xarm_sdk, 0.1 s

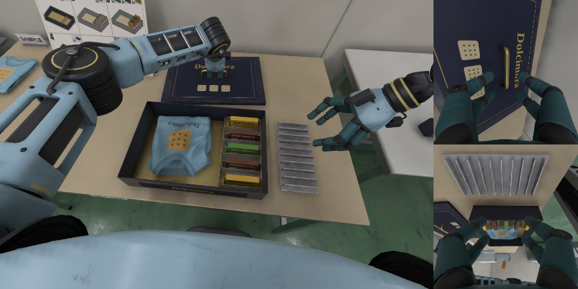R 390 -217 171, 0 54 -84, -100 -1 0, 60, tips 18 -38 131, 19 38 131, -19 38 131, -19 -38 131. L 704 68 89, 57 4 -82, 82 6 57, 36, tips 18 26 131, 19 -26 131, -19 -26 131, -19 26 131. Base. Head 6 60. Camera 120 5 536, 49 5 -87, 10 -100 0
right.set_servo_cartesian([390.2, -217.4, 170.6, 180.0, 32.8, -89.6])
right.set_gripper_position(454)
right.move_thumb(18.4, -38.1, 131.2)
right.move_index(18.6, 37.8, 131.0)
right.move_middle(-18.6, 37.9, 131.0)
right.move_ring(-18.6, -37.9, 131.3)
left.set_servo_cartesian([704.1, 68.2, 89.2, 145.1, -0.1, 94.1])
left.set_gripper_position(277)
left.move_thumb(18.4, 26.5, 131.1)
left.move_index(18.6, -26.2, 130.9)
left.move_middle(-18.6, -26.4, 131.1)
left.move_ring(-18.6, 26.4, 131.1)
base.move(0.0, 0.0, 0.0)
head.move(5.7, 60.1)

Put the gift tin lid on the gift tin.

right.set_servo_cartesian([390.1, -217.4, 170.6, 180.0, 32.9, -89.7])
right.set_gripper_position(459)
right.move_thumb(18.4, -38.3, 131.2)
right.move_index(18.6, 38.2, 131.0)
right.move_middle(-18.6, 38.3, 131.1)
right.move_ring(-18.6, -38.3, 131.3)
left.set_servo_cartesian([706.2, 69.3, 86.4, 145.1, -0.1, 94.1])
left.set_gripper_position(271)
left.move_thumb(18.4, 25.5, 131.2)
left.move_index(18.6, -26.0, 131.0)
left.move_middle(-18.6, -25.4, 131.1)
left.move_ring(-18.6, 25.4, 131.1)
base.move(0.0, -0.1, 0.0)
